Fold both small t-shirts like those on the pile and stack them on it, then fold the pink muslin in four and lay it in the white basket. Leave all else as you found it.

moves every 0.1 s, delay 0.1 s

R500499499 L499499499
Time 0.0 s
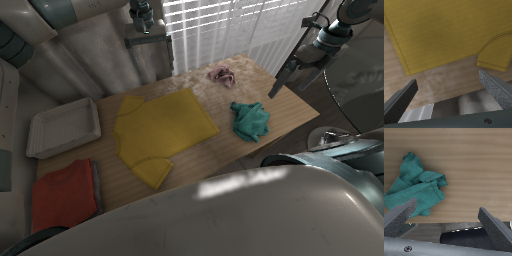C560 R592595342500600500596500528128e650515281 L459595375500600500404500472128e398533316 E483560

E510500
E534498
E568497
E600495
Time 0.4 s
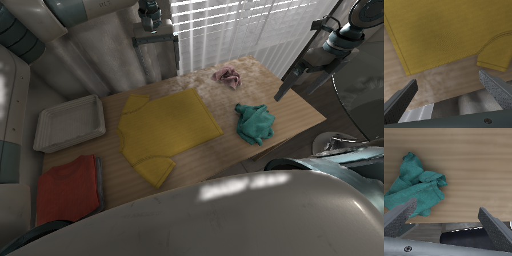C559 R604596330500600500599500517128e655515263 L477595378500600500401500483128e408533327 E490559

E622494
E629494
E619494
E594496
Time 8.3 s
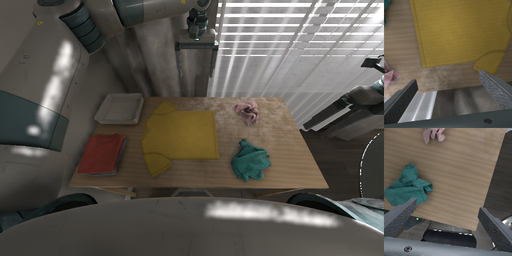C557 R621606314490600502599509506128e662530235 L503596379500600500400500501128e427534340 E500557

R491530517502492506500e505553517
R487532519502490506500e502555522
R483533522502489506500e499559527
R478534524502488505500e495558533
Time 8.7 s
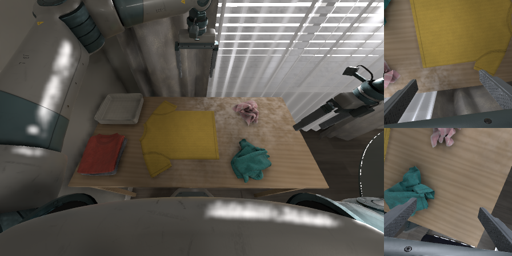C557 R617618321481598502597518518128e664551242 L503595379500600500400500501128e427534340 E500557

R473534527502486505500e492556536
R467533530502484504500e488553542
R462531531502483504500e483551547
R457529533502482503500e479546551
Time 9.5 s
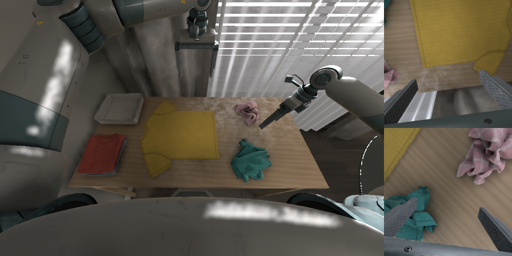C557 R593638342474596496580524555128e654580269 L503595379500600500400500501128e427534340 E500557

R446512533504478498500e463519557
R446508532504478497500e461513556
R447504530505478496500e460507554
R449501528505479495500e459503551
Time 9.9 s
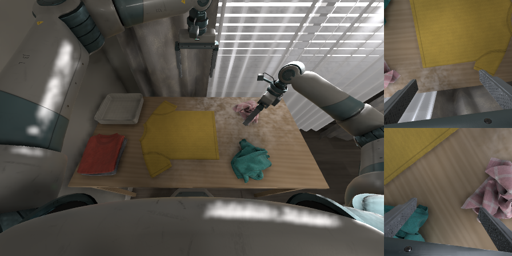C557 R575643354477597493563520575128e642587288 L503595379500600500400500501128e427534340 E500557

R451498526505480494500e459499548
R454496524505481494500e459496545
R458494521505482493500e461493540
R462493519505483493500e463491536
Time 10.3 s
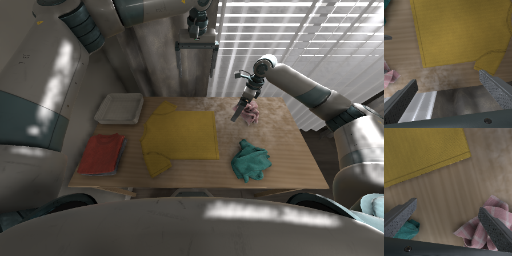C557 R558643363486599494544512589128e628587305 L503595378500600500400500501128e427533340 E500557

R466492517505485494500e466490531
R470492515504487494500e469490527
R475492512504489495500e472491523
R479493510503490495500e476492519
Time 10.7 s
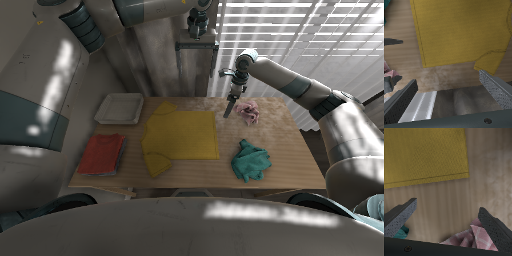C557 R547641370495600497527504596128e617584317 L503595378500600500400500501128e427533340 E500557

R483494507503492496500e480493515
R487495505502494497500
R492496503
hold
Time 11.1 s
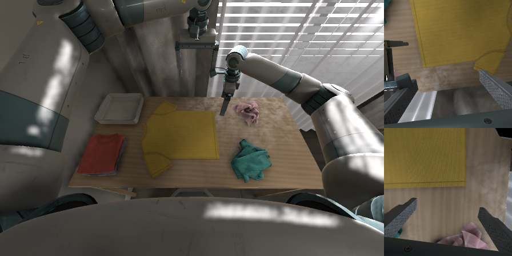C557 R541639373500600500518501598128e609581323 L503595378500600500400500501128e427533340 E500557

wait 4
R499498498
hold
R499498498
hold
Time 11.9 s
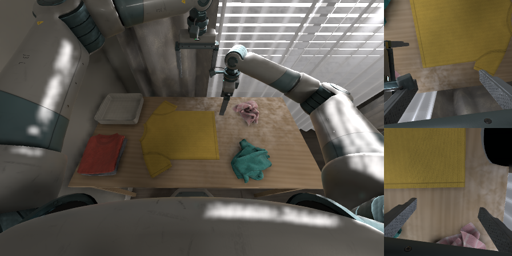C557 R541639373500600500518500598128e609581323 L503595378500600500400500501128e427534340 E500557

hold
R498500500500499499495 L493506501500497500495
R496501501500499499485 L485514504500494500485
R494504502501498500500 L474525509500490500500
R493505503501498500490 L467533512500487500490
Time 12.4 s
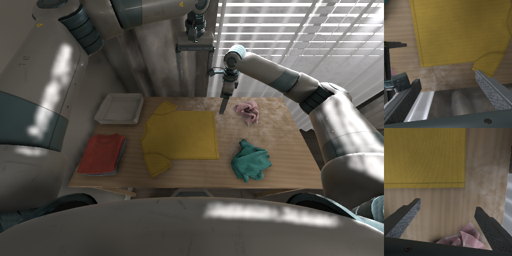C557 R540639373500600500517500599113e608581323 L499600380500600500400500495113e424536340 E500557

R493507504500497500500 L463537513500484500500
R492507505500497500488 L462539513500483500488
R492507505500497500500 L462540514501482500500
R493507504501497500488 L463540514501482500488
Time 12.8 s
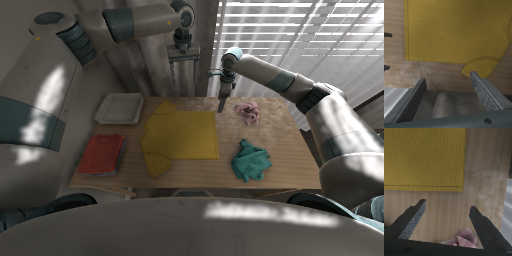C557 R538642375500600500514500599091e606582324 L488612385500600499403500478091e417542339 E500557

R493508504501497500500 L464540514501481500500
R493508504500497500488 L465539513500480500488
R493508505500497500500 L468537512500480500500
R494508505500496500488 L471535512500480500488
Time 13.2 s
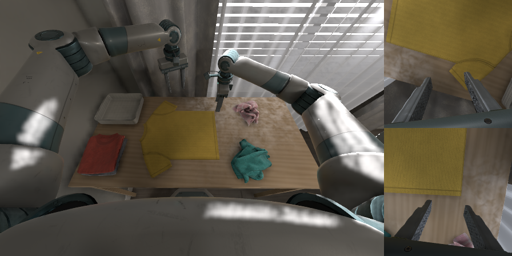C557 R536645377500600500510500599067e604583325 L476626390500600499410500456067e409550338 E500557

R495509504501496500500 L476533511501480500500
R495510503501497500490 L479532510501480500490
R495512504500497500500 L481536511501481500500
R494516505500497499489 L480542513501483500489
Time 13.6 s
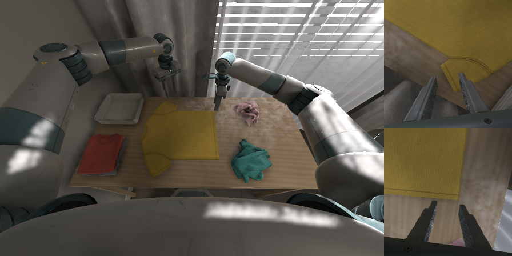C557 R534649379500600500506500600045e601585326 L467640395500600500426500433045e405559337 E500557

R494520506500497499500 L480547514500483500500
R494522506500497500494 L482546513500483500494
R495519505501497500500 L487536510501484500500
R498514503501497500500 L493524506501487500500
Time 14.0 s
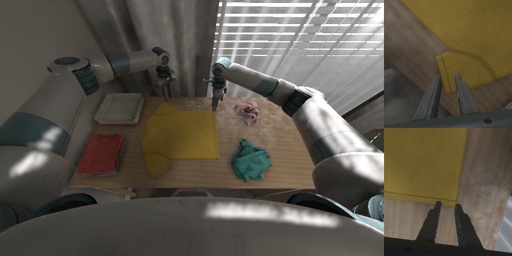C558 R532656381501600500502500600028e597588326 L461656399500600499441500419028e407568336 E500557

R499508501 L497511502
hold
hold
hold
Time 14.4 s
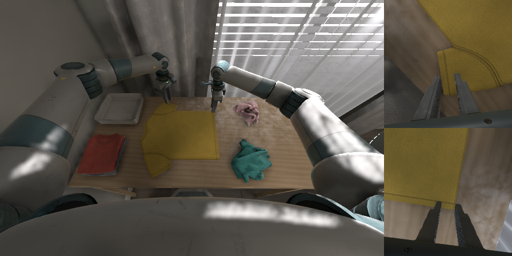C557 R532659382501600501500499600028e596589326 L460659400500600500446500416028e407570336 E500557

hold
hold
hold
L500497498
R501499499
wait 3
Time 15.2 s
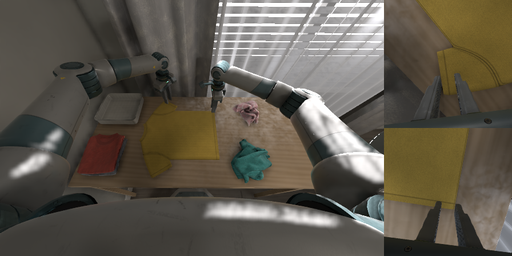C557 R532659382501600501500499600028e596589326 L460658400500600500446500416028e407570336 E500557

R500502499 L500503499
R499506498 L500507499
R499512498500501501500 L500513498
R499516498 L500516498
R500515498 L499516498500499501500
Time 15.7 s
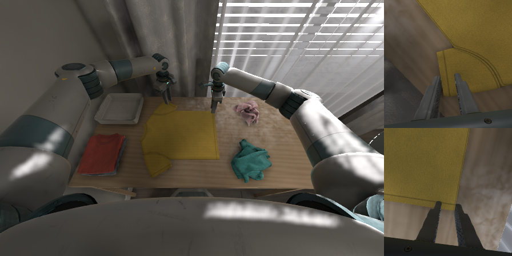C557 R532662381500600500501500600028e596591325 L460661400500600500446500416028e408572336 E500557

R499512498500500500500 L500513499
R499507498 L500507499
hold
hold
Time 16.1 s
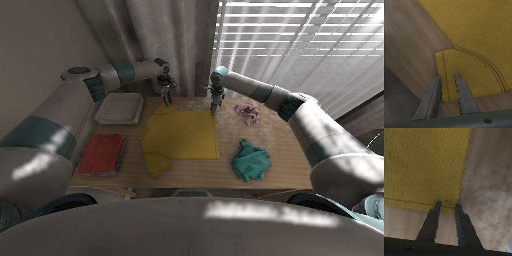C557 R531666381500600500501500600028e596593325 L460666400499600500447500415028e409574335 E500557

hold
hold
R501500499 L500500499
R500501499 L500502499
R500503499 L500503499
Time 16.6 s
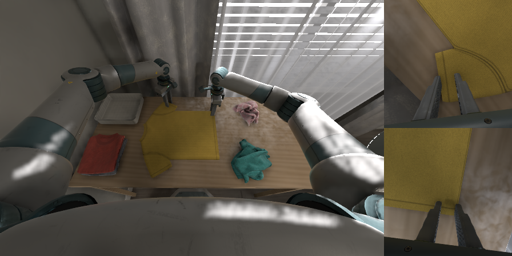C557 R531666381500600500501500600028e596593325 L460666400500600500447500415028e409574335 E500557

R500503499 L500503499
R500503499 L500502499
hold
hold
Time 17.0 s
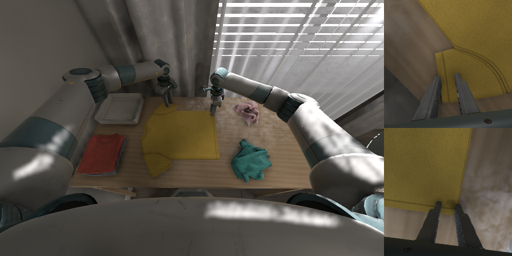C557 R531667381500600500501500600028e595594325 L460667401500600500447500415028e410575336 E500557

R500502499500500500493 L500502498500500500493
R500502498 L499502497
R500502497500500500491 L498502496500500500495
R500502496500500500496 L498502496
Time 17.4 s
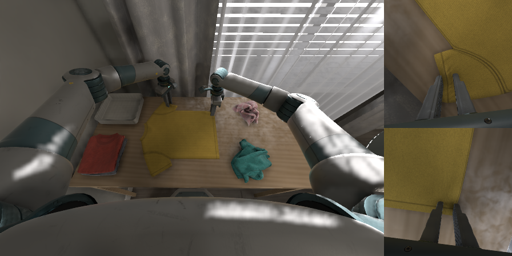C557 R531667381500600500501500600016e595594325 L460667400500600500447500415017e409575336 E500557

R500502495500500500496 L498502495500500500495
R500502495 L497502495
R501502495500500500496 L497502495500500500496
R501502495 L497502495
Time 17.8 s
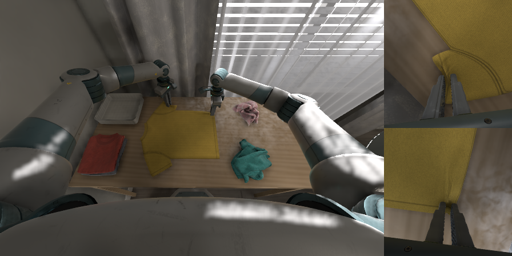C557 R531667380500600500501500600007e596594325 L459667399500600501447501415007e407574335 E500557

R500503495500500500495 L497503495499500500495
hold
R500502496 L498502497
hold
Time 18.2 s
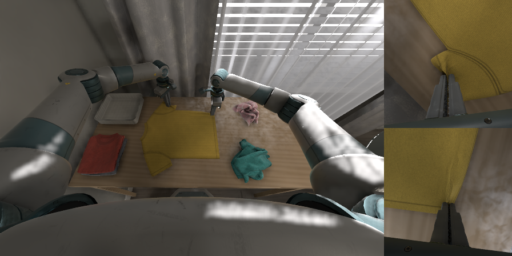C557 R531667379500600500501500600002e596594324 L459667399500600500447500415004e407574335 E500557

hold
R500503498
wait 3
R500501498 L499497497
R500499498 L499492496
R500495497 L499483495500498501500
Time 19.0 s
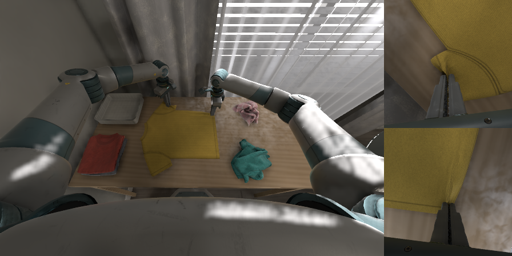C557 R531667379500600500501500600002e597594324 L459667398500600500447500415004e407574335 E500557

R500492497 L500475493500497501500
R501490496501499500500 L500471490501495500500
R501489495503499500500 L500472487502494500500
R501490494505500500500 L499475483504492500500
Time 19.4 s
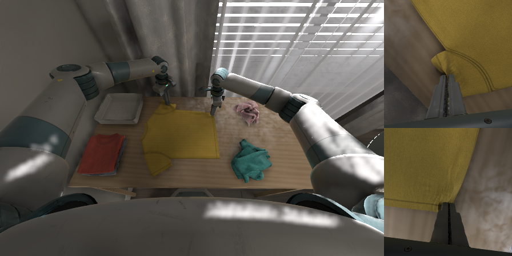C557 R531665378500600500501500600002e597593324 L458660396499600501450500414004e403570334 E500557

R500491493506500500500 L500476482505490500500
R500493492507500500500 L500479479505489499500
R500493492507500500500 L500481477505489499500
R500494492508500500500 L500483476505488498500
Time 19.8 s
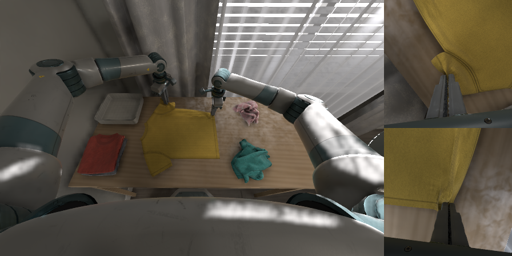C557 R531662376500600507500493600002e601593322 L458652391499600506459505409004e395565332 E500557

R500494491508500500500 L500484475506487498500
R500495490508500500500 L500487474506486498500
R500495490507500501500 L500489473505486498500
R500496490507500501500 L500491473505486498500
